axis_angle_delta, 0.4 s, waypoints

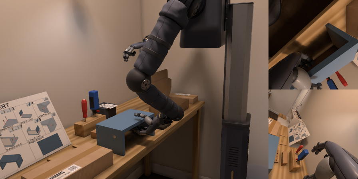R 475 -171 378, 24 29 -93, 60 71 37, 72, tips 14 3 124, 24 90 125, 7 91 126, -10 40 66, -22 39 60. L 345 92 113, 98 -14 15, -16 -2 99, 57, tips 15 -11 124, 21 -82 125, 4 -82 125, -12 -83 121, -28 -84 109. Base. Camera -181 1200 569, 42 -88 -23, -91 -42 -4

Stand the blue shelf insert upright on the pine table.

right position: 0.0 0.0 0.0; gripper: 7.3; thumb: -0.1 0.0 0.0; index: 0.0 0.0 0.0; middle: 0.0 0.0 0.0; ring: 0.0 0.0 0.0; little: 0.0 0.0 0.0
left position: -6.2 1.8 0.5; rotation: 0.06 1.00 0.01 3.0; gripper: 5.6; thumb: 0.0 0.0 0.0; index: 0.0 0.0 0.0; middle: 0.0 0.0 0.0; ring: 0.0 0.0 0.0; little: 0.0 0.0 0.0
base: 0.0 0.0 0.0
